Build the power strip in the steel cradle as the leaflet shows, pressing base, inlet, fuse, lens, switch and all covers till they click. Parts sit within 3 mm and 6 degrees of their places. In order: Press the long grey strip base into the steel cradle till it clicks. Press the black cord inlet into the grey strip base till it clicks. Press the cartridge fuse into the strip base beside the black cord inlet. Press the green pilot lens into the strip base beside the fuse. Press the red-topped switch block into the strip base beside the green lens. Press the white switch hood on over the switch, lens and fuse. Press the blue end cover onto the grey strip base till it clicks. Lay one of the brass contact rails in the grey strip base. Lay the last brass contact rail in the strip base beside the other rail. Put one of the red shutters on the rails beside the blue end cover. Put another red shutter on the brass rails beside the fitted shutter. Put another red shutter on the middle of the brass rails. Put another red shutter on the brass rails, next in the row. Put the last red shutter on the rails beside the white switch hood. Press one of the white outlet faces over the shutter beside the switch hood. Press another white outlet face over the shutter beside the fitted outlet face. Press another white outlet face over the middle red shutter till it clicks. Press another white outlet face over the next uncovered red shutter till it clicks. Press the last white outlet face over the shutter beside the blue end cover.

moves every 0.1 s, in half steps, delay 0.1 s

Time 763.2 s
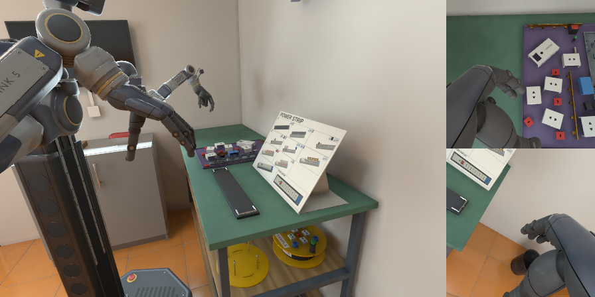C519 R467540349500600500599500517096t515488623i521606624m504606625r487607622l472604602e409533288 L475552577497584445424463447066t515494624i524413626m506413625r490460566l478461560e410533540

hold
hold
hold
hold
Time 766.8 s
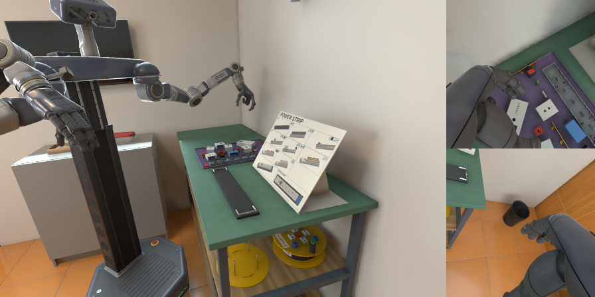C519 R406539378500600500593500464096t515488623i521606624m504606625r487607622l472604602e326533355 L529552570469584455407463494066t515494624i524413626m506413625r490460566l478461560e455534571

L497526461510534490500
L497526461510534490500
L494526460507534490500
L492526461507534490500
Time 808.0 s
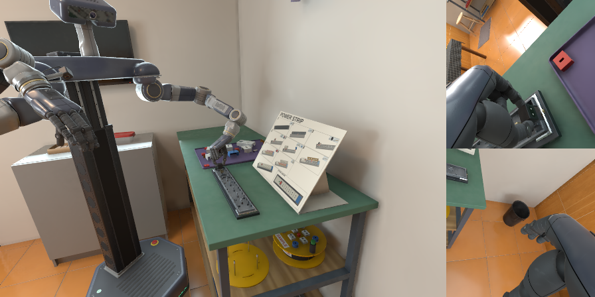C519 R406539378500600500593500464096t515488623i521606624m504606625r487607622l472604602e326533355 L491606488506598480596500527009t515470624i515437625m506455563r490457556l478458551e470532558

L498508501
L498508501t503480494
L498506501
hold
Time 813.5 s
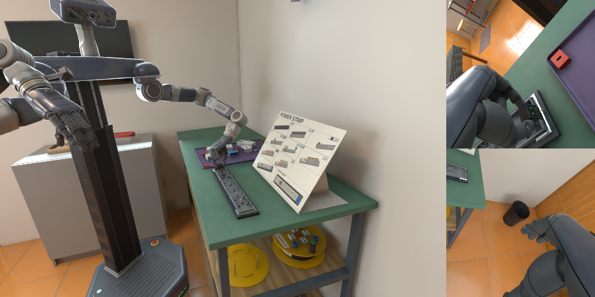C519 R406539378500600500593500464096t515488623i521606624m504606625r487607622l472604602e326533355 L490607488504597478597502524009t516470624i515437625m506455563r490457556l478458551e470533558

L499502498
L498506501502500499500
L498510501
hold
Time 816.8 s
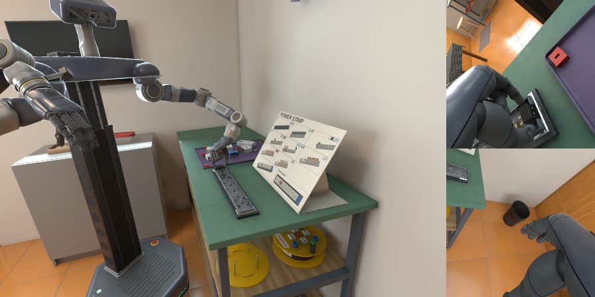C519 R406539378500600500593500464096t515488623i521606624m504606625r487607622l472604602e326533355 L491608488505597477597501525019t515477624i515429625m506456568r490459560l478460554e470534558

L509454513500490500500l500500503e492476516
L525456531500476500500t500500501m500501503r500499503l500500502e481470528
L524468534500476500500m500500502r500500502l500500502
L513486518500486500500
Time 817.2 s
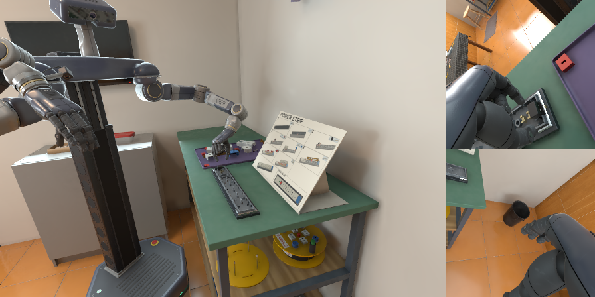C519 R406540378500600500593500464096t515488623i521606624m504606625r487607622l472604602e326533355 L494600492507597478593501536019t515477624i515429625m507457573r490458564l478460558e468529561

L503496505
Lr500501501l501501501
hold
L504490509500494500500t500494500i500504500
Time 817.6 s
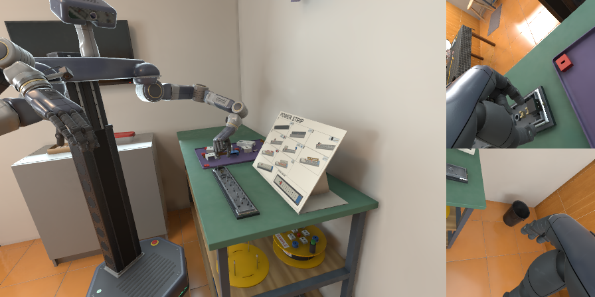C519 R406539378500600500593500464096t515488623i521606624m504606625r487607622l472604602e326533355 L496598493508597479592501539019t515477625i515429625m507457574r490459565l479461560e466529563

L516470523500482500500
L529464538500472500500t500494500i500505500
L535474546500468500500t500496500i500505500e475486523
L540486550500466500500t500499500i500501500e473492521
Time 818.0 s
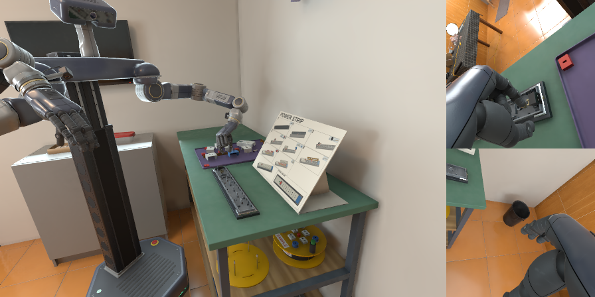C519 R406539378500600500593500464096t515488623i521606624m504606625r487607622l472604602e326533355 L500593499511597480585501552010t515471625i515434625m507457574r490460566l479461560e463527566

L540494550500464500500t500492498i500507498m500500499r500500499l500500499e478494518
L540498550500462500500t500499500i500502500m499500500r500500501l500500499e476498517
L540498550500462500500t500494498i500505499r500500499e480500514
L540500550500464500500t500491497i501508498m500500497r500500497l500500498e485500510
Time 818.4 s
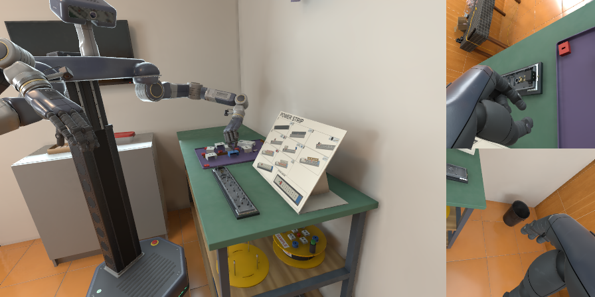C519 R406539378500600500593500464096t515488623i521606624m504606625r487607622l472604602e326533355 L511592512516597484565502576003t515466624i516439625m506457574r490460566l479461559e457525571

L539500551500464500500t500503500i500499500m500500501r500500501l500500501
L540500550502464499500i499496501r500500501l500500501
L539502548502464499500r500500502
L540504550500464500500e489502505
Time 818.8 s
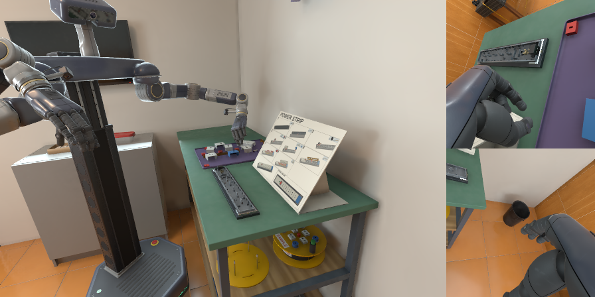C519 R406539378500600500593500464096t515488623i521606624m504606625r487607622l472604602e326533355 L519592521519598489545501589004t515467624i516439625m506457574r490460566l479461559e455526573

L540504550500464500500e497500502
L540504550500464500500e498502501
L539506548500464500500e500504500
L540510550502464499500e502506499
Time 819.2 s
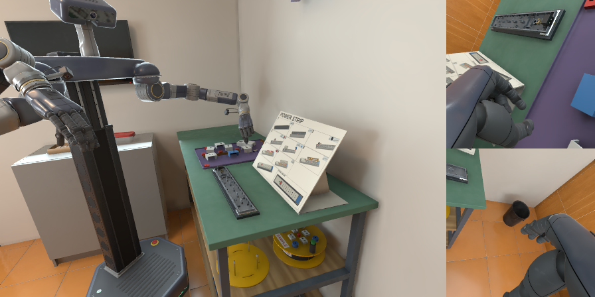C519 R406539378500600500593500464096t515488623i521606624m504606625r487607622l472604602e326533355 L530594534521598495515502599007t515469624i515438625m506457575r490460566l479461560e454527573

L542510549502464499500e505508497
L541514547500464500500e508508494
L538520547500464500500
L533526540500468500500
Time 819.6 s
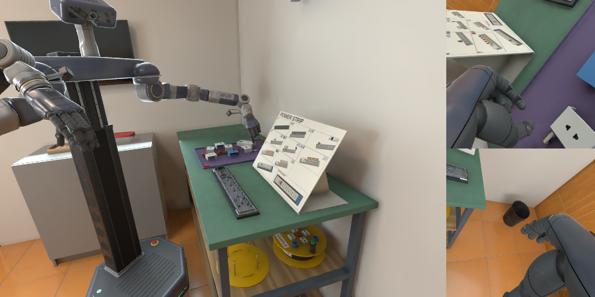C519 R406539378500600500593500464096t515488623i521606624m504606625r487607622l472604602e326533355 L538597543521598500491502600007t515469624i515438625m506457575r490460566l479461560e455528573

L523532528502478499500
L512528516502488499500
hold
hold
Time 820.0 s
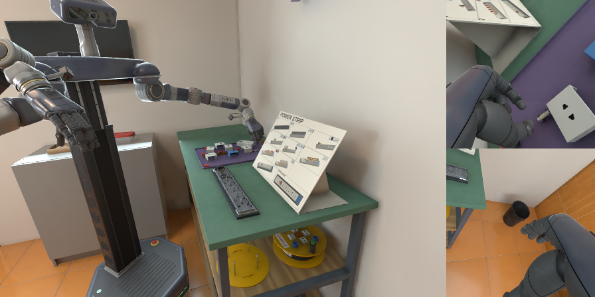C519 R406539378500600500593500464096t515488623i521606624m504606625r487607622l472604602e326533355 L543603549521598503477501597007t515469624i515438625m506457575r490460566l479461560e456533571

hold
hold
hold
L498516501500496500500
L500532500500492500500
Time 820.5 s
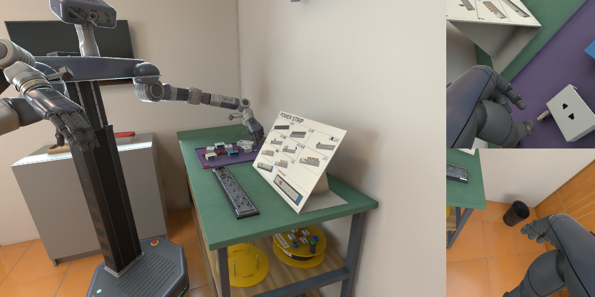C519 R406539378500600500593500464096t515488623i521606624m504606625r487607622l472604602e326533355 L543603549521598504477501597007t515469624i515438625m506457575r490460566l479461560e456533571

L499536498
L497532500
L497524500e505508494
L497516500
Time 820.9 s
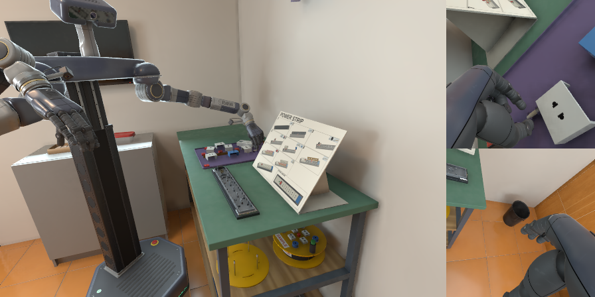C519 R406539378500600500593500464096t515488623i521606624m504606625r487607622l472604602e326533355 L543610549520598504474501596007t515469624i515438625m506457575r490460566l479461560e456537569

L497508500
hold
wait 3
Lt500496500i501503500
hold
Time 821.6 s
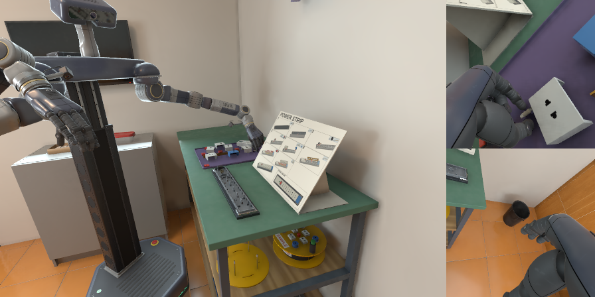C519 R406539378500600500593500464096t515488623i521606624m504606625r487607622l472604602e326533355 L543613549521598504474501596007t515469624i515438625m506457575r490460566l479461560e457538569

Li500504500
Lt500497500i500502500
Lt500498499i500502499m500500499
Lt500495498i501505498m500500497r500500497l500499498
L499486498500498500500l501500497
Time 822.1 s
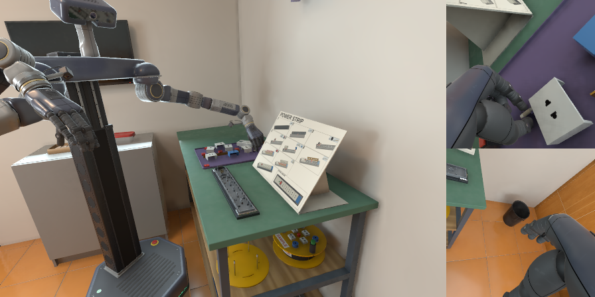C519 R406539378500600500593500464096t515488623i521606624m504606625r487607622l472604602e326533355 L543613549521598504474501596002t515466624i516440625m506457574r490460566l479461560e457538569

L497468495500496500500t500494499i501506499m500500497r500500497l501500497
L487454485502488499500t500494499m500500497r500500497l501499498
L474456467502476499500i500503499m500500497r500500497l500500498
L472468464500478500500t500497499i500503499m500500497r500500497l500500498e464466528
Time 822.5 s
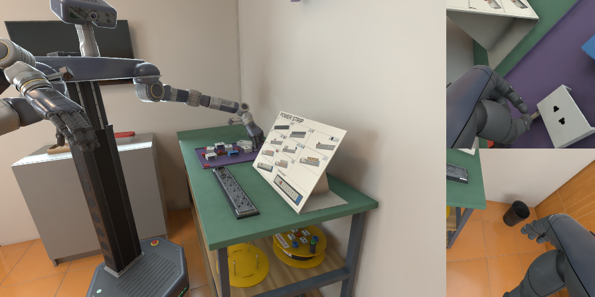C519 R406539378500600500593500464096t515488623i521606624m504606625r487607622l472604602e326533355 L542607547520598506469501595000t516461623i517446624m506456571r490460562l479461556e454534572

L482486478497488500500t499500502i499500502m500500505r500500505l500501504e480478514
Li500498502e495494503
L498500501t500499501i500501501
Lt500499500i500502500
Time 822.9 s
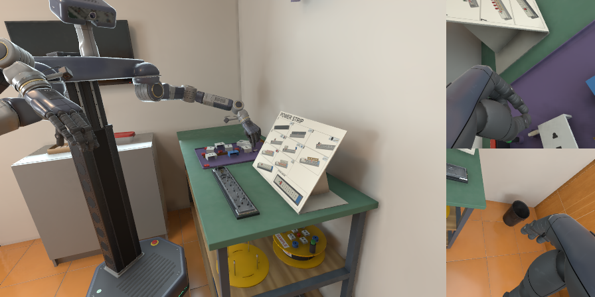C519 R406540378500600500593500464096t515488623i521606624m504606625r487607622l472604602e326533355 L538604542520598507459501591000t515460625i516446626m506457574r490460565l479461559e448530576

Lt501495498i501507498m500500499r500500499l500500499
Lt501491497i502510497m500500497r500500498l500500498
L505486511500508500500t501494498i501506498
L517472527501518502500t500502499i499498499m500500499l501500500
